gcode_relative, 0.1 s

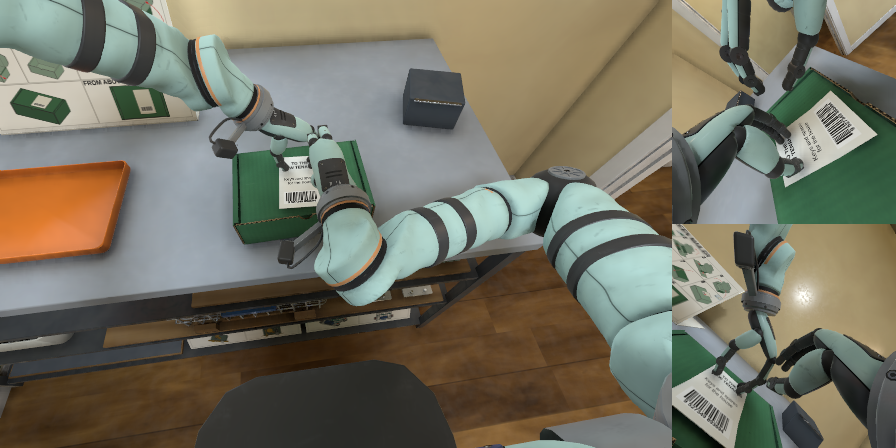R 471 -35 965, 74 3 -67, 67 3 74, 19, tips 13 23 104, 18 55 105, 4 56 105. L 518 -3 903, 1 0 -100, -13 99 0, 32, tips 12 -17 104, 18 -61 105, 3 -62 105. Base. Head -8 50. Camera 156 -11 1304, 50 -9 -86, -14 -99 2

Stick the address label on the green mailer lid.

T1 G91 G1 X4.8 Y-15.3 Z-4.4 A-0.2 B3.1 C0.1 S19.6
T2 G91 G1 X0.0 Y0.0 Z0.0 A0.0 B0.0 C0.0 S33.7
